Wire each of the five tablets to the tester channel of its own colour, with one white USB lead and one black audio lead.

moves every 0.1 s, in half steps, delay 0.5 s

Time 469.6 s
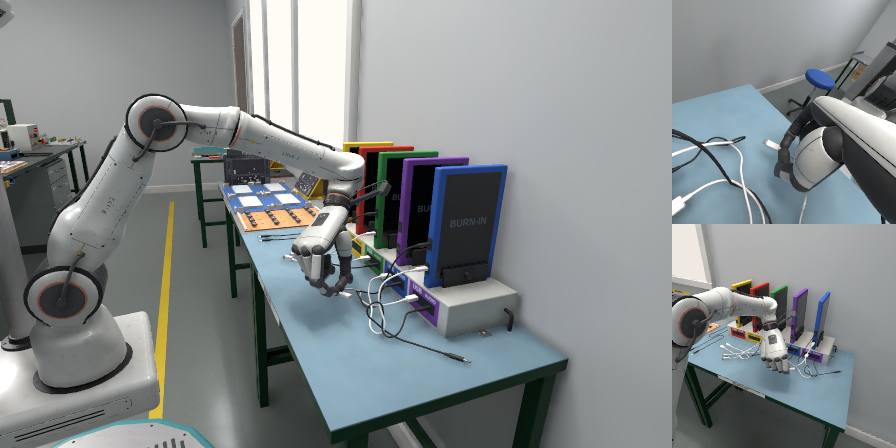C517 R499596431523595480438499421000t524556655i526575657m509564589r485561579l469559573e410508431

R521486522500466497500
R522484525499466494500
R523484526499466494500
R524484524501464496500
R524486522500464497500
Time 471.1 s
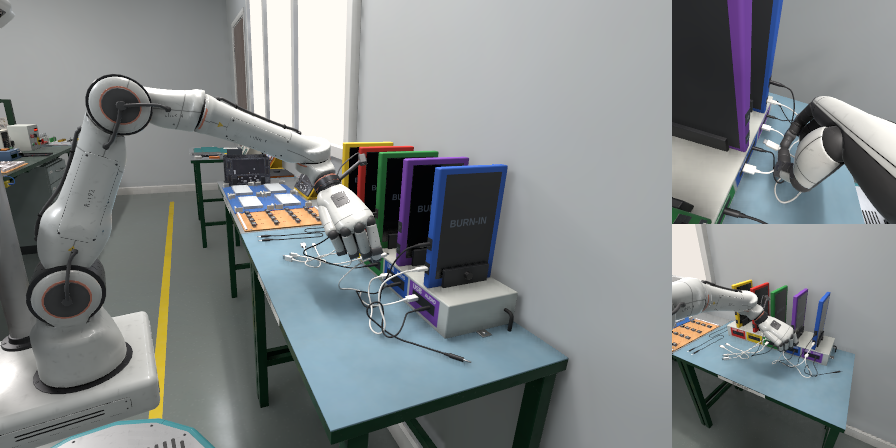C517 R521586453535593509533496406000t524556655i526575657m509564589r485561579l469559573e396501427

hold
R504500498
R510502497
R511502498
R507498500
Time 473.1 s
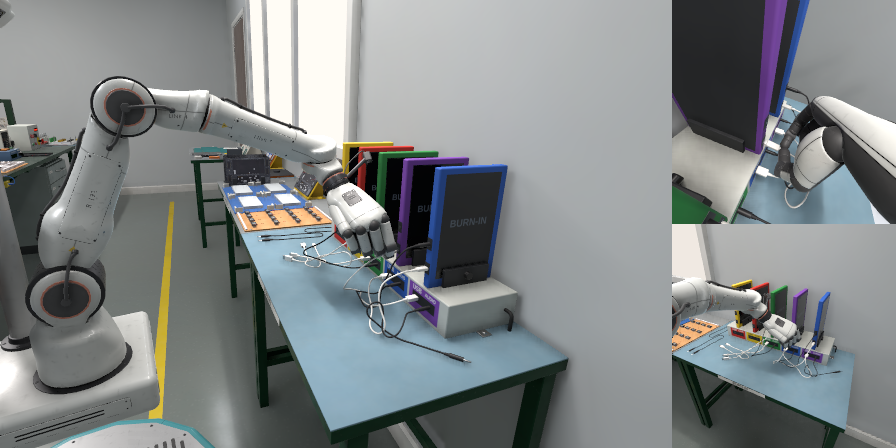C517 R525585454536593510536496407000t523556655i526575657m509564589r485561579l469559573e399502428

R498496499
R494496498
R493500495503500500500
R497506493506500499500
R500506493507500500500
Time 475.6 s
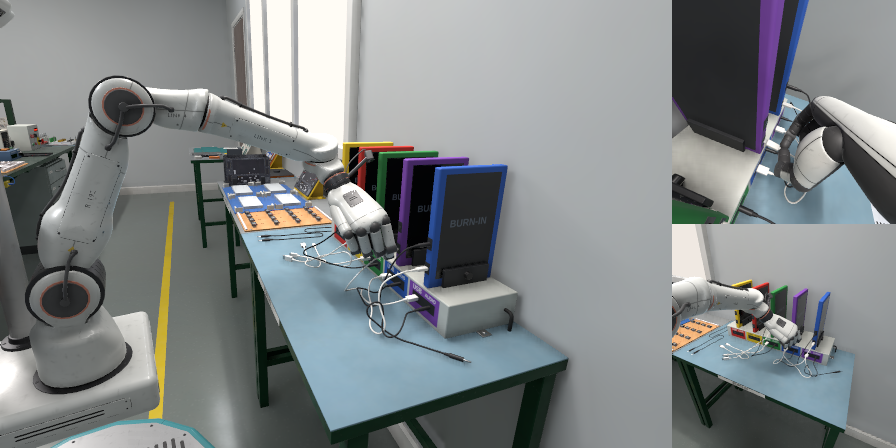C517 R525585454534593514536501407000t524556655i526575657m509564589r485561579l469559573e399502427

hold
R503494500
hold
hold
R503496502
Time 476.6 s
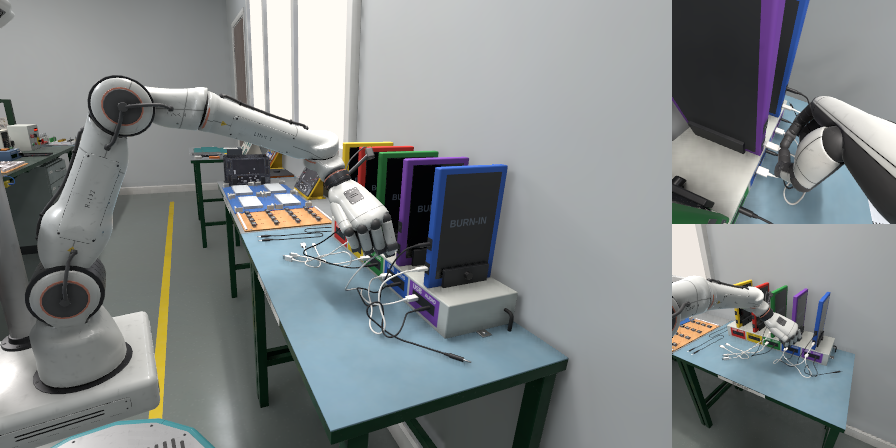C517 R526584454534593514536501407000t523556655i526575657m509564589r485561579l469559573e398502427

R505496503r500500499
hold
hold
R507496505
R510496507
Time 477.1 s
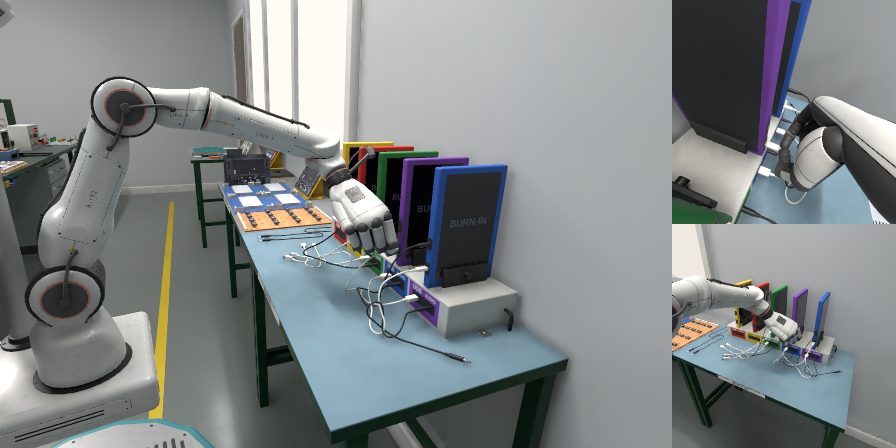C517 R526583455534593514535501406000t523557655i526575657m509564589r486561580l469559573e399503427

R511494508
R516494509
R519496511
R521494512
R524494515
R527494517
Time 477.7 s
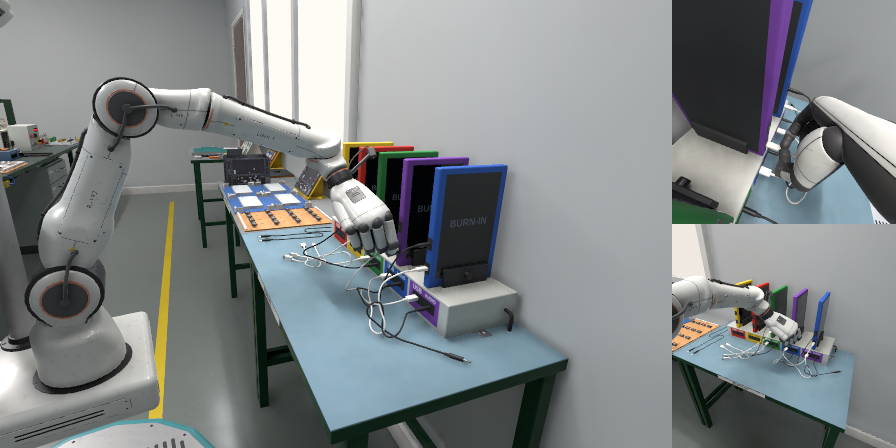C517 R526584455534593514535501406000t523557655i526576657m509564589r486561580l469559572e400503428

hold
hold
R516496512t506525484i506474482
R505496506t504518489i504482488m500500503r500499502l501499502
R498496503t503503496i501497495m500499505r500499506l501499505
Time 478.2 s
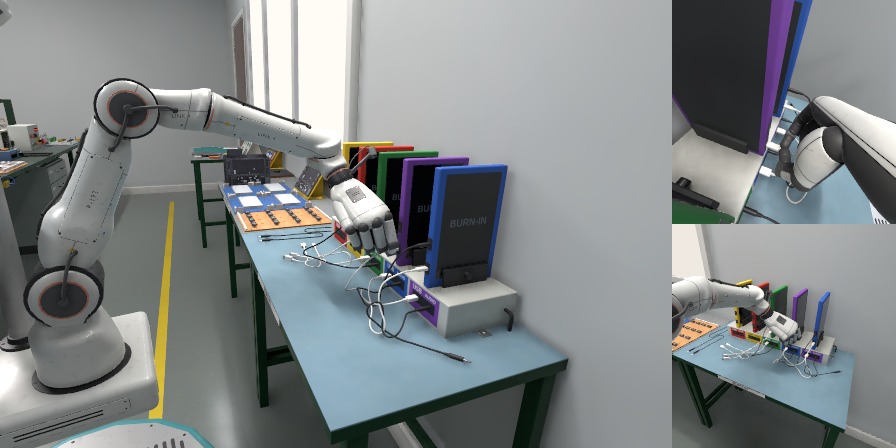C517 R526583455534593514534501406000t523557655i526576657m509564589r486561580l469559572e401503428

R492496501t501492500i499508499m500498513r500497510l502496508
R492496501t502490501i499509500m500499508r500498507l501498509
R494498498i499509501m500500504
R495500497t500496500i499503500m500500503r500500503l500500504
R495502494m499500503r500500503
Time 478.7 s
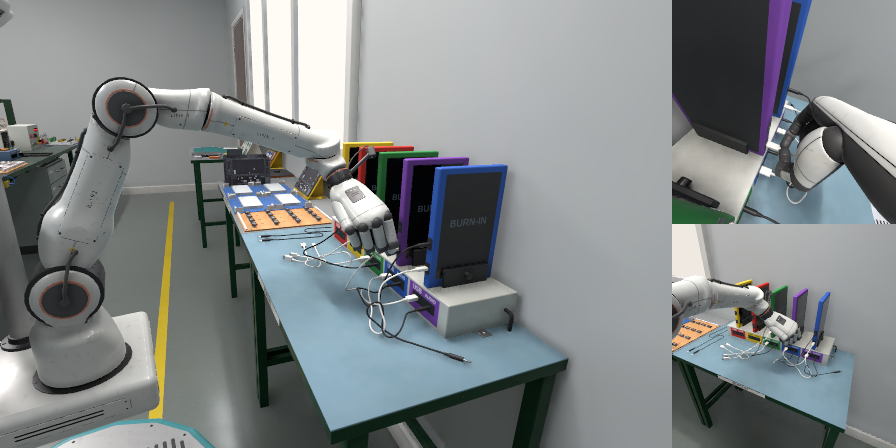C517 R526583455535593514535501406000t523557654i526576657m509564592r486560582l469558575e399503428

Rt500501500i500499500m499500503r500500503
Rt500501500m500500503r500499502
hold
Rm500500502
hold
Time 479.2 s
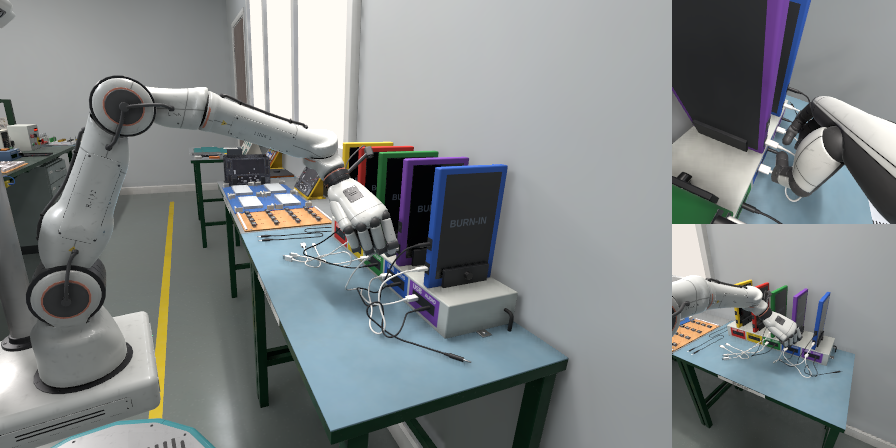C517 R525584455534593514536501407005t525548654i525586656m509562602r486558591l470555584e398502427

R501500498
R506500499
R506500499
R506500499
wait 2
Rt499502500i500497500
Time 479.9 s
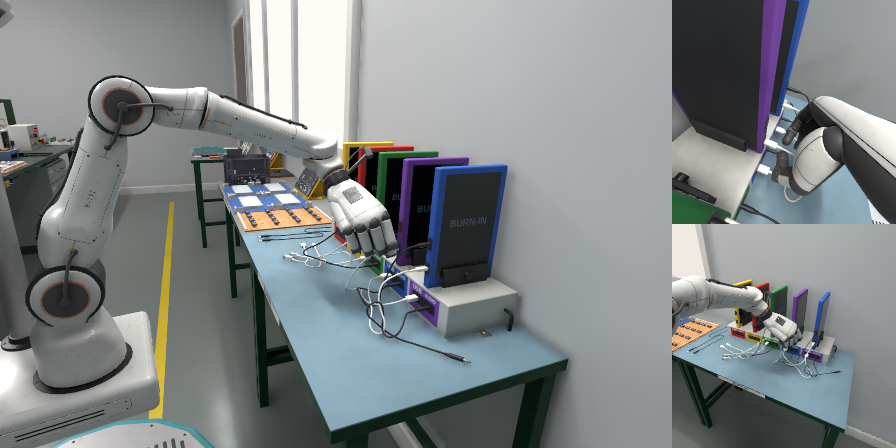C517 R526584455534593514536501407004t525548654i525586657m509562605r486557593l470555585e399502427

Rt500504500i501495500
Rt500504500i501495500
Rt500504500i500495500
Rt500503500i500495500
Rt500503500i500495500
Rt500503500i501494500
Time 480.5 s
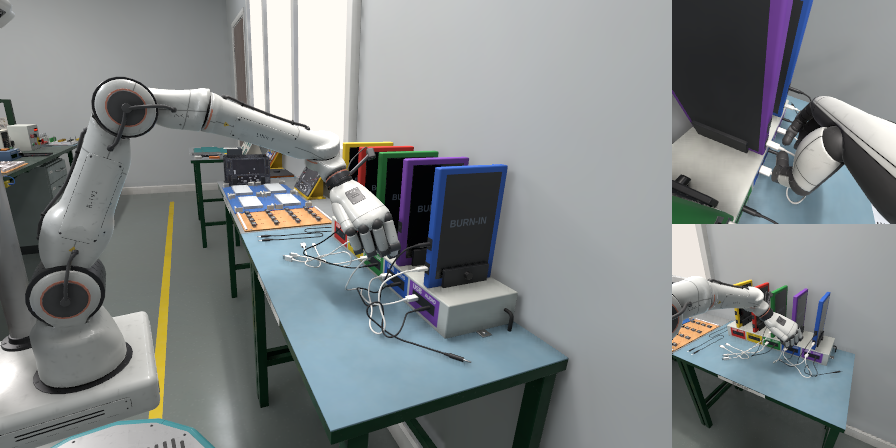C517 R526584455534593514536501407002t524549654i525584657m509562605r486557593l470555585e399503427

Rt500503498i501495497
Rt502514493i503486491m500500496r500500497l500501497
Rt504523487i505477485r500500496l501501496
Rt504526485i505475483m500500495r500500496
R502498501i505477484m500500495r500500496l501501496
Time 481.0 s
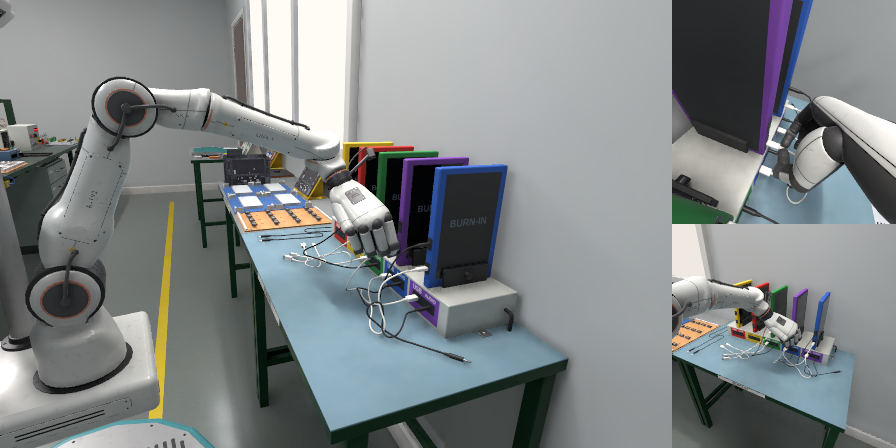C517 R526584455534593514536501407000t524554655i526578658m509562605r486557593l470555585e399503427

R506498502t504522487i505479486r500500496
R509498504m500500496r500501496l501501497
R513498506t503521488i504480487m500500496r500501496l500501497
R514498508
R517496510t504522487i505479486m500501496r499501497l500501497
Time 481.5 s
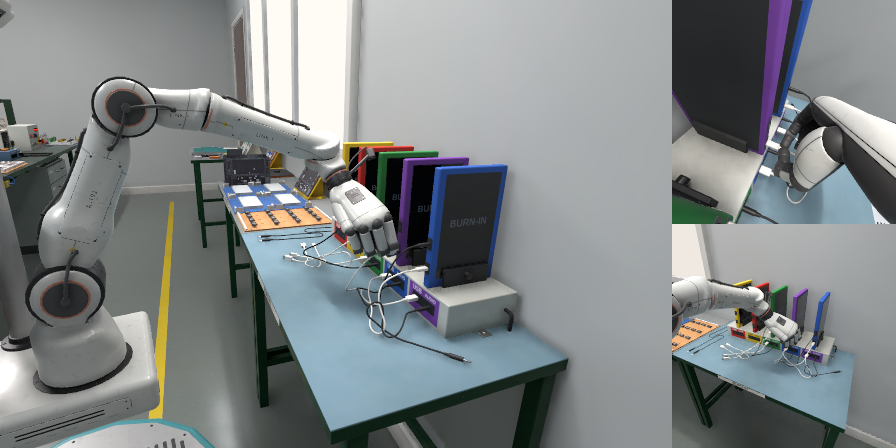C517 R526584455534593514536501407000t524557654i527575656m509562600r486557589l470556581e399503427

R521496512
R524496515t504523487i505478486m500501497r499502498l500501498
R527496517
R529496518t504524486i505477485r500502498
R532496520
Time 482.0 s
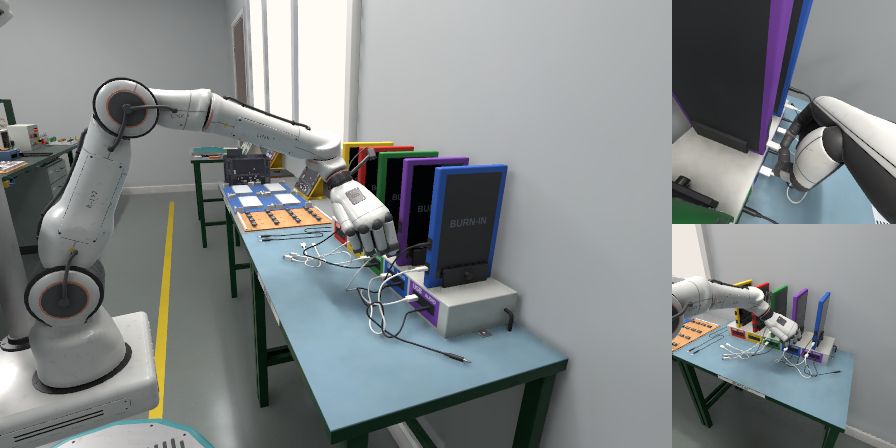C517 R527584455534593514535501406000t524557654i527575656m509562594r486558583l470558576e400503428

R537496521t504524485i505476484m500501499l500500499
hold
R537494521
hold
hold
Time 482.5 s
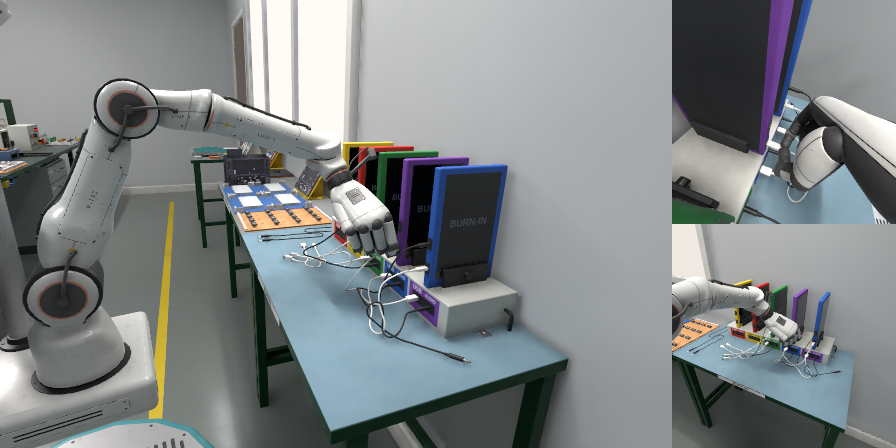C517 R527584455534593514534501406000t524558654i526576656m509563590r486560581l469559573e401504428

R532492517
R526492516
R522490513
R518488513
hold
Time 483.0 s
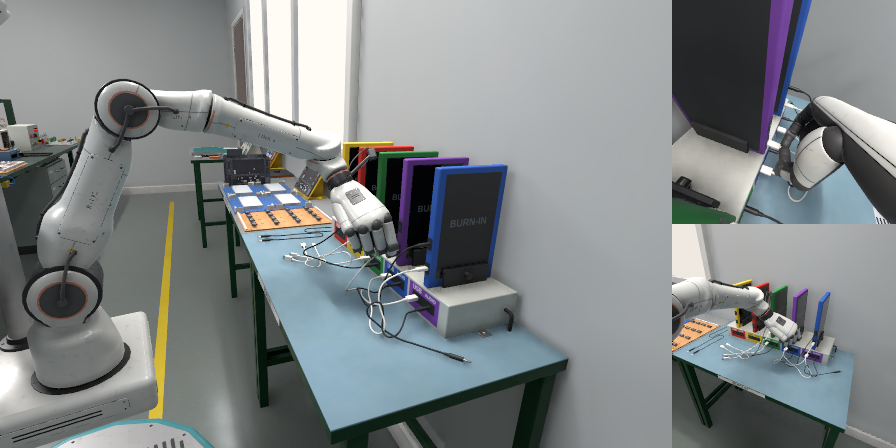C517 R527585456535593514534501406000t524558654i526576656m509564590r486561580l468559573e401504429

hold
hold
R513492509t504521487i505478486m500499501
R505492506t502510493i502489493m500501504r500500504l501498505
R501492506t501496499i500503499m500496510r500498506l502496507
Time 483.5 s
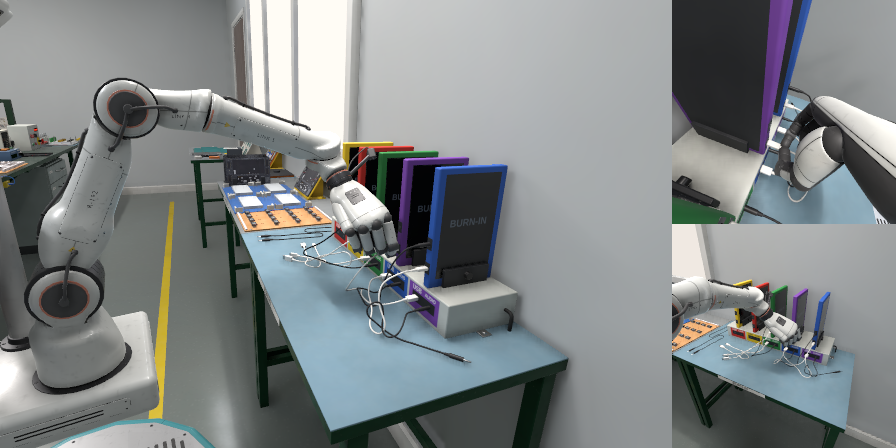C517 R526584456534593514535501406000t524558654i526576656m509564590r486561580l468559573e400503428

R498494503t500491500i499508500m500499508r500497511l501498506
R494496501t500490501i499508500
R491496496i499507501m500500503r500499507l500500502
R489490495t500498501i500502501m499500503r500500503l500500502
R487478494t500498500i500502500m499500503r500500502l500500502
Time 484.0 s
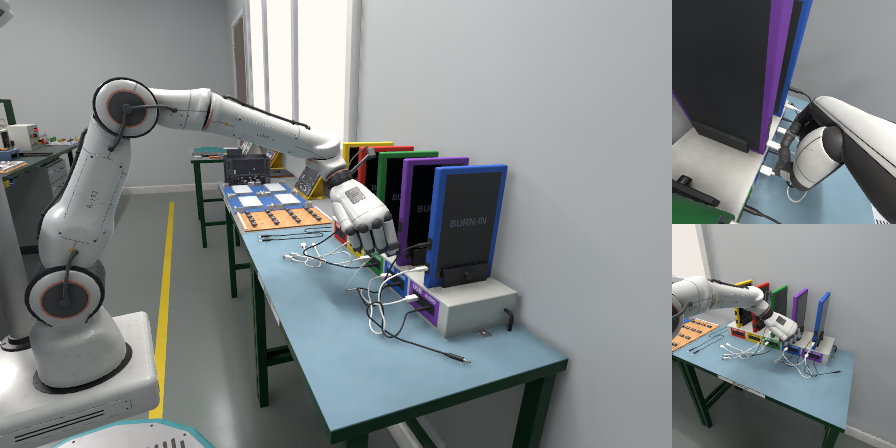C517 R526584456535593514535501407000t524558654i526577656m509564592r486560582l469558575e399503428

R483456493502502501500t500495500i499504500m500500503l501500502
R481434489m500500503l501500502
R481416479502506501500m500500503l501500502
R485412465500508503500
R500424444500508503500l500499501
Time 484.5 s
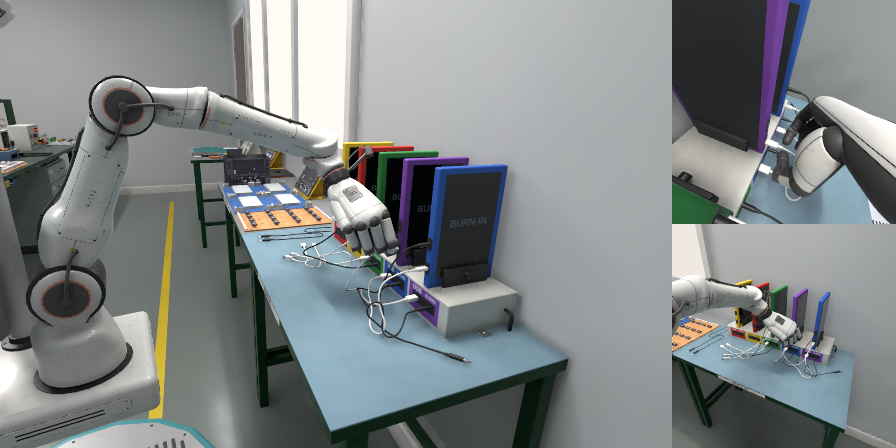C517 R525582456535593514536501407004t524548655i525586657m509562601r486557593l469556581e397502427

R518444422502508501500
R532470410502510501500
R541486407502510501500
R545498405502510501500
R544498406500508500500
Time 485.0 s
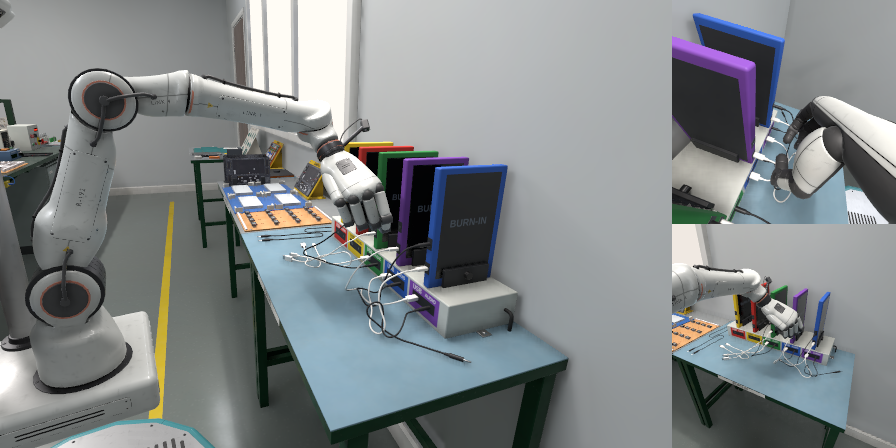C517 R521563450534593514532502405011t524543654i525590657m509562605r486557594l470556584e392499422

R544498406500508500500
R544500406500510500500
R543514408500510500500
R540532416501510498500
R532558434501510498500
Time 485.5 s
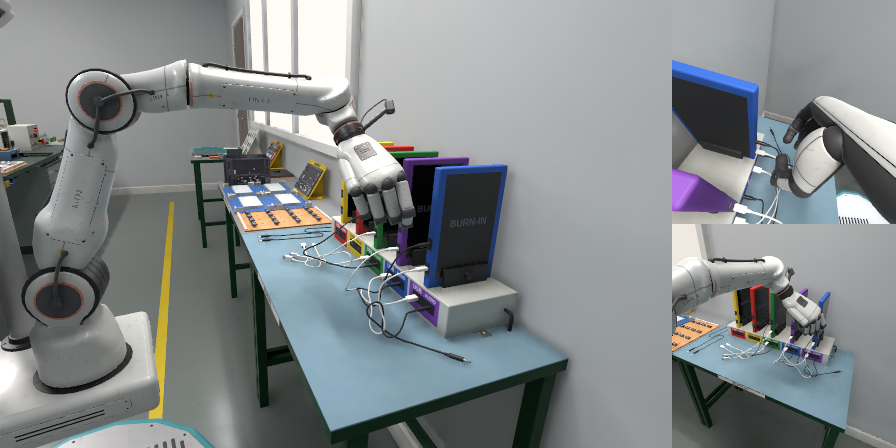C517 R531557425533593513523505403011t524543654i525590657m509562605r486557594l469555584e398501419

R519580455500510500500
R509596477500510500500
R502602494501510498500
R499604502501508498500
R498600503500508500500
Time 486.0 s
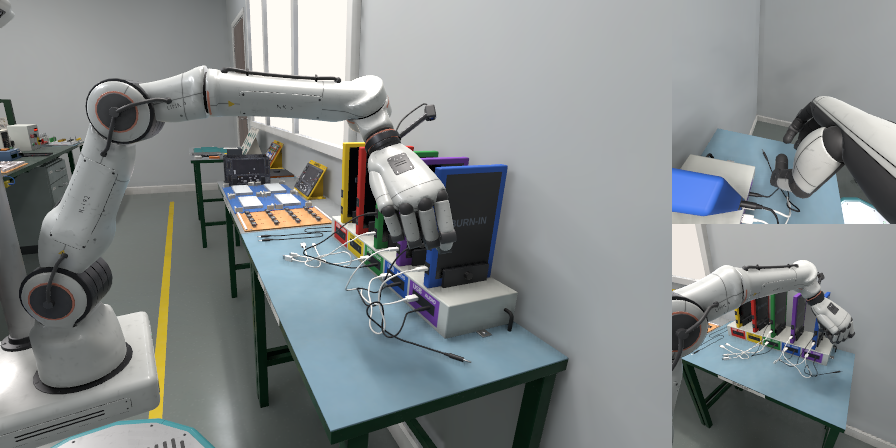C517 R543564400533594512515507401011t524543654i525590657m509562605r486557594l469555584e409505415

R496582502500508500500
R496560502500506500500
R497530500
R497508500
hold
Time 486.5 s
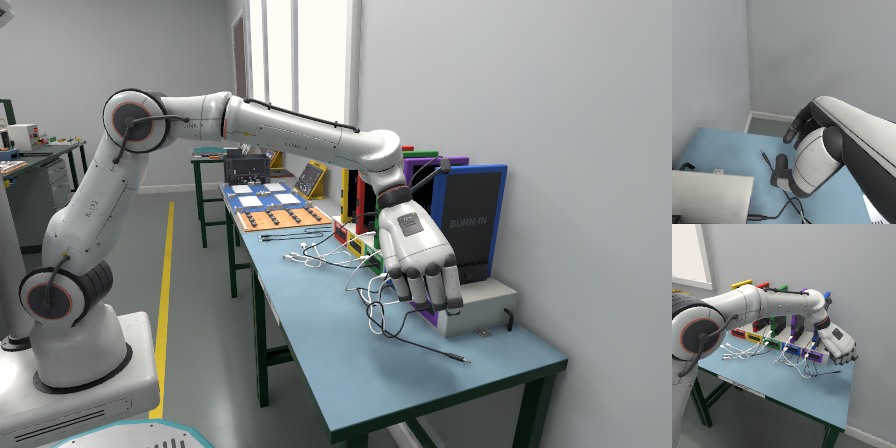C517 R545589397534594510507508401011t524543654i525590657m509562605r486557594l469555584e415509415

hold
R513516499
R527534500503502500500
R521546498
R506542499
